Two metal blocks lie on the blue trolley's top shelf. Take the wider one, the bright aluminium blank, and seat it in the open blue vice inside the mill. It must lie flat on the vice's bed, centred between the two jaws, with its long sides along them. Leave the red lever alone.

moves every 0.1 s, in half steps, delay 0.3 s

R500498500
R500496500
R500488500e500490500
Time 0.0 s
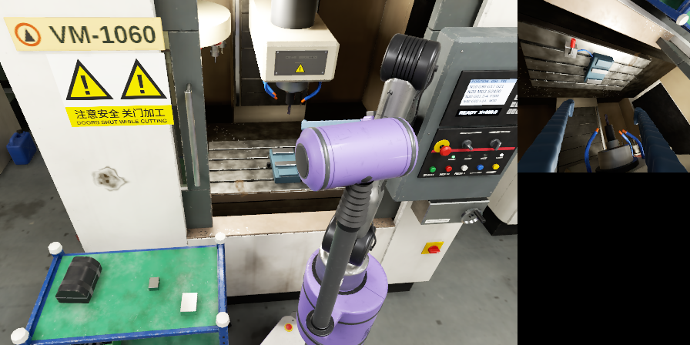C541 R579728599447551568415469457190e599592468

R501476498e502478501
R501468498e502468501
R500460500e500462500
R500452500e498458496
R500446500e495458494
R500452500e498460496
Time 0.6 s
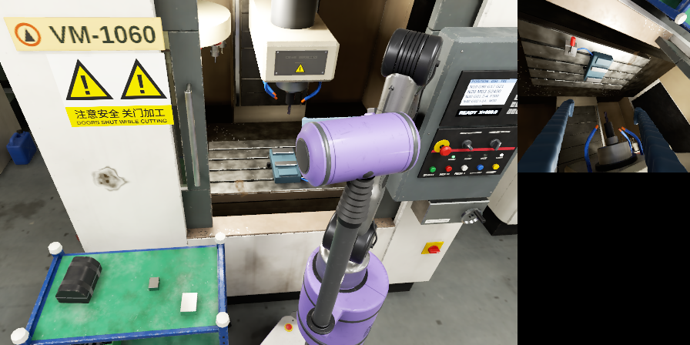C541 R579722599447551568415469457190e599586467

R500458500e500462500
R500462500e502462504
R500458500e502460504
R500456500e502458501
R500456500e502460501
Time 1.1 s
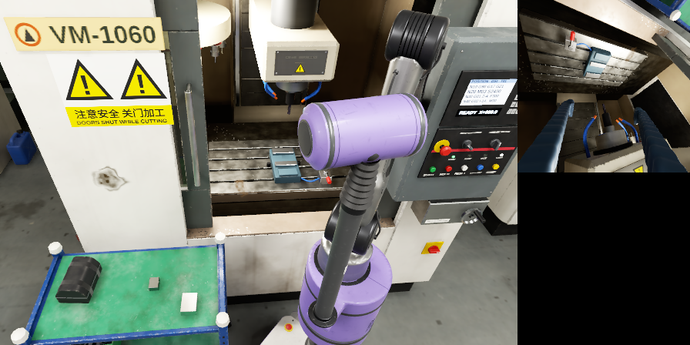C541 R579710599447551567415469457190e598574466

R501458498e502460501
R503458500e502460501
R500460500e502460504
R500458500e502460504
R500456500e502460501
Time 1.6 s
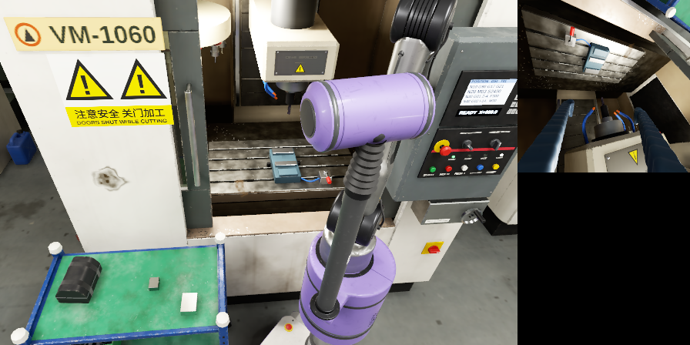C541 R579699599447551568415469457190e598563466

R500458500e502460501
R500456500e500460500
R500458500e502460501
R501458498e502460501
R501458498e502460501
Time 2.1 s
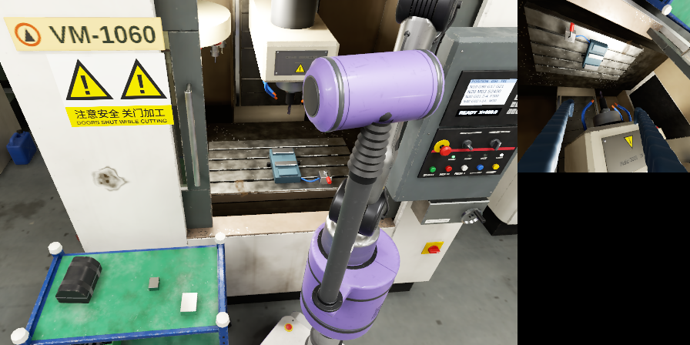C541 R579687599447551568415469457190e598552466

R500458500e502460501
R500462500e504460505
R500468500e507462510
R500478500e506472509
R500490500e504488505
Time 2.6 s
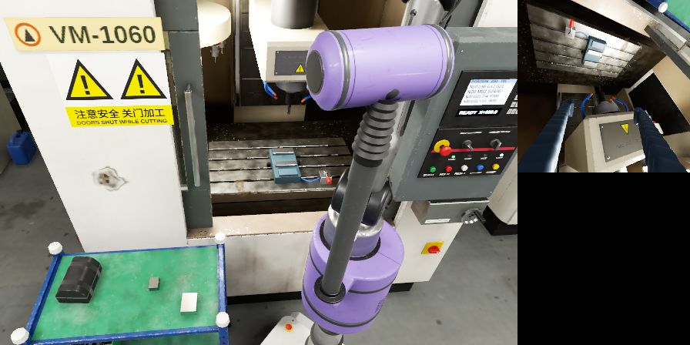C541 R579677599447551568415469457190e598543466

hold
hold
hold
hold
R497502480501494496500
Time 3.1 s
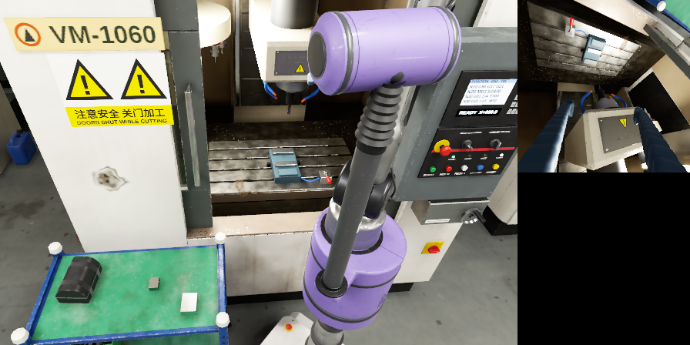C541 R579673599447551568415469457190e599537468

R494510458501488488500
R486516439503480482500
R475522428504472478493
R468526430504470478500
R460526431504468478492
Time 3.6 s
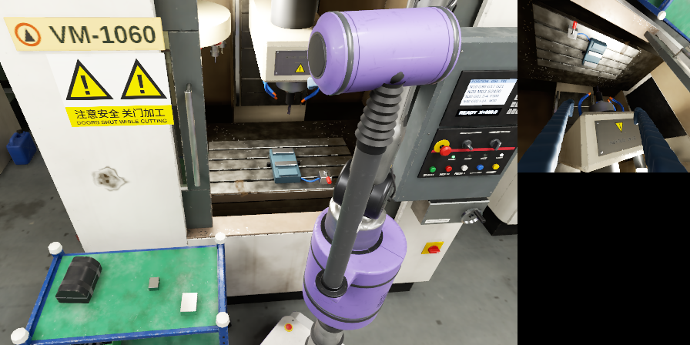C541 R578675591445554564417476449190e598536464

R453524436505466481500
R451522442505466481494
R449524448503466482500
R445522450505466484493
R445522453506466482500
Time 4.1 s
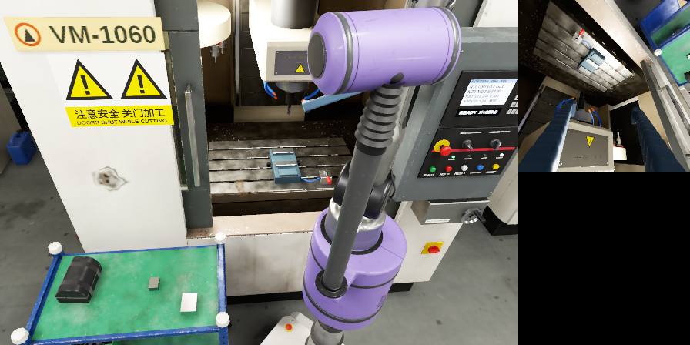C541 R567682573440562551433496426171e594535459

R446522456508466483492
R443522456507466485500
R444524457507466485493
R445522460508466486500
R445522460510466487493
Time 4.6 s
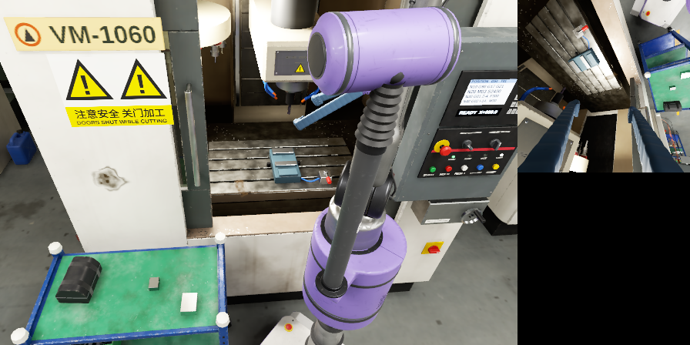C541 R551690560437569536460512409156e590534457

R445524460510466487500
R445526463508466486494
R445526463509466484500
R445526463511468486495
R448526460511468489500
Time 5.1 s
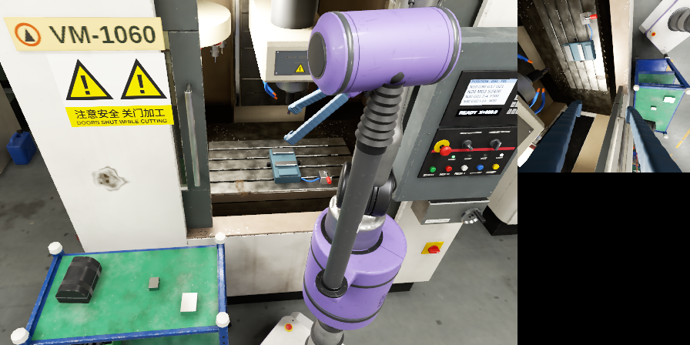C541 R536697549439576522494523403136e586534457

R448526460510466487497
R446528461510466487500
R445530460510466487500
R447532457510468490500
R450532457510468490500
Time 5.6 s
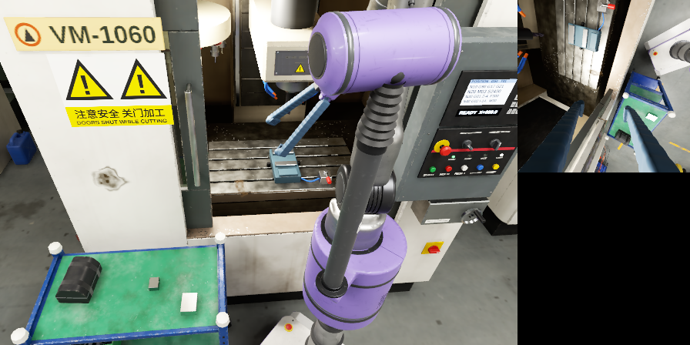C541 R521705538446583512529532410128e582534457

R450532457509466489500
R447534457510466487497
R449536458511468489500
R451534455510468490500
R453534456509470492500
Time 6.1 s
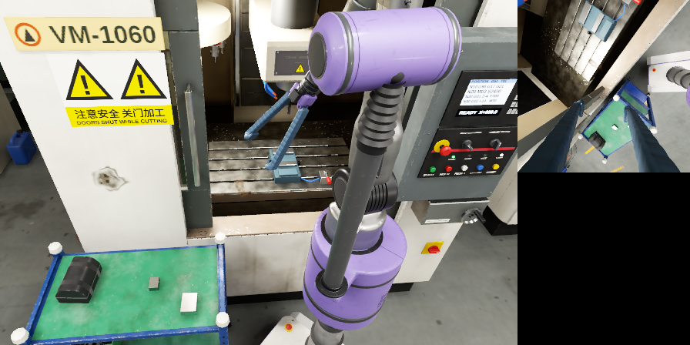C541 R506716527456590505560533427125e575535460

R452536461510470493500
R453538459512470491500
R453536456512470491500
R453536456510470493500
R452538458510472493500
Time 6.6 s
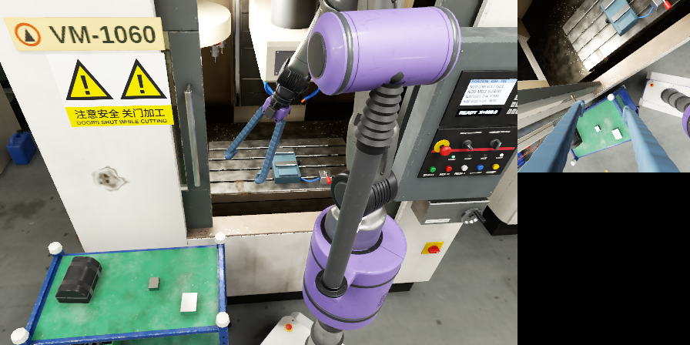C541 R492727516466594504582532453125e564536465

R450540459512472491500
R450538457513470493500
R448538455514470495500
R448540455514470495500
R444540455516470495500
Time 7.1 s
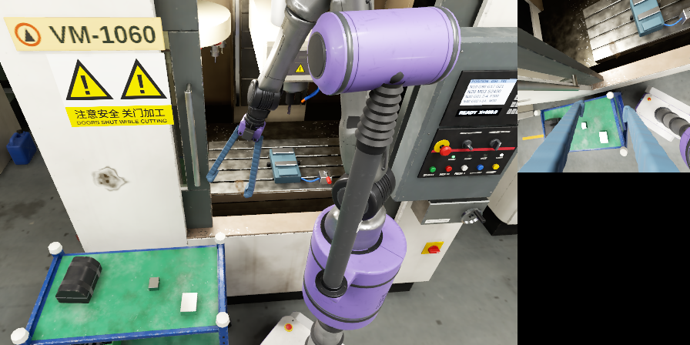C541 R478740504474596508595527482125e545541467

R440540454518468496500
R438540450517468498500
R436542449514468501500
R435544447516466502500
R437548447516466502500
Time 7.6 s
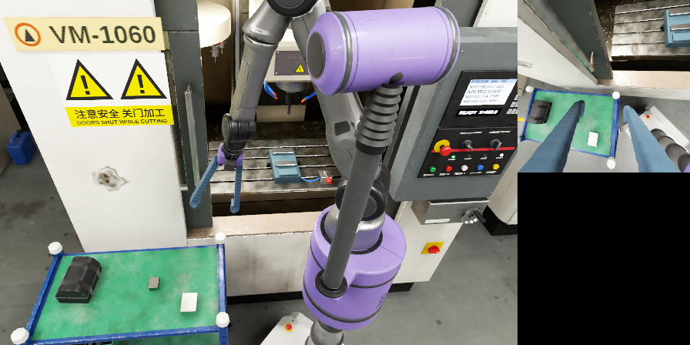C541 R464755491477596518597521515125e518550462

R442554448515466504500
R446558449514466505500
R450560447514464505500
R456562446512464507500
R462562448511464509500
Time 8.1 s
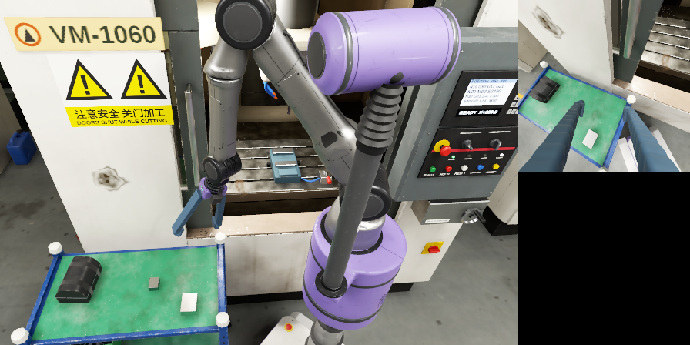C541 R448771477470592525587516548125e492566449

R465564450511464509500
R469566451510464507500
R476564452510464507500
R484564455510462507500
R490564454507462508500
